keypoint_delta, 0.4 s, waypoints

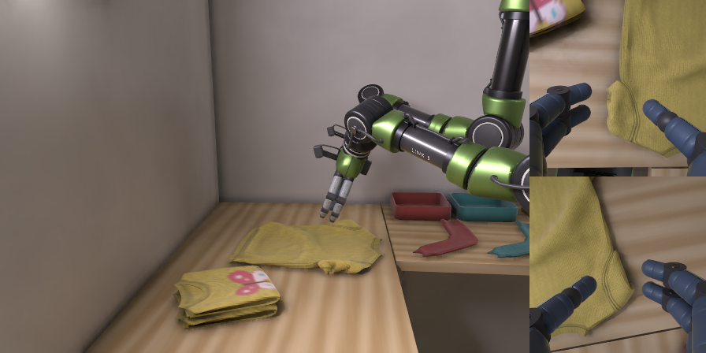R 202 314 1309, -36 93 10, 28 0 96, 42, tips 0 -29 145, 12 30 146, -12 30 146. L 138 314 1017, -35 93 9, 23 -1 97, 48, tips 0 33 145, 12 -32 146, -12 -33 147. Base. Camera 467, -1 23 97, 100 3 0

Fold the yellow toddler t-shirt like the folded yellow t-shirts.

R513555507512505488516505504t500495501i500503500m500503500 L511555491513505500511504491t500501500i500500500m500499499 B500500500
